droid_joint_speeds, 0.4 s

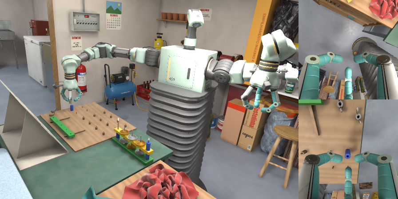R joints 94 84 -105 93 -119 95 -66, 384 -567 884, 0 0 -100, -69 -72 0, 32, tips 0 -24 132, 21 12 132, -20 12 132. L joints 149 78 -120 118 -121 140 -63, 323 420 1119, 0 1 -100, 64 -77 0, 31, tips 0 23 132, 20 -12 133, -20 -12 133. Torso joints 352. Base. Camera 1163 464 1410, -80 -49 -36, -54 84 8

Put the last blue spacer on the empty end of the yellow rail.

[-0.02, -0.01, -0.01, 0.00, 0.01, -0.03, 0.02, 0.78, 0.000, 0.000, 0.000, 0.000, 0.000, 0.000, 0.000, 0.000, 0.000, 0.00, 0.00, 0.00, 0.00, 0.00, 0.00, 0.00, 0.78, 0.000, 0.000, 0.000, 0.000, 0.000, 0.000, 0.000, 0.000, 0.000, 0.000, 0.000, 0.000, 0.000]
